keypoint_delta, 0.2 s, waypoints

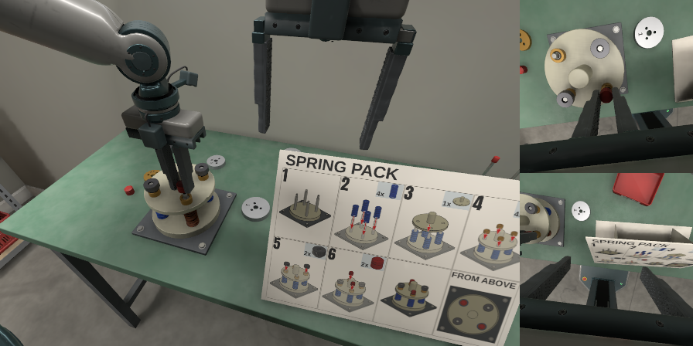R 73 183 297, 0 100 0, 96 0 -29, 128. L -164 364 375, 0 100 0, 96 0 -29, 22. Base. Head 17 41. Camera 521, 0 66 75, 100 0 0

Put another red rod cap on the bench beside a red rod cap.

R500500499500499500500499500 L472466506478500507520500494 B500500500
